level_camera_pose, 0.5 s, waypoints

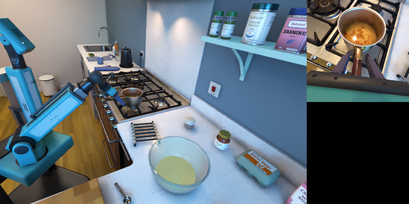R -197 558 952, 41 82 40, 70 0 -72, 55. Camera 627, 3 50 87, 100 -6 0
R451640488541582540570500428055

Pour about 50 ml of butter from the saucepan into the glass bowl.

R451642488542581541570500428055
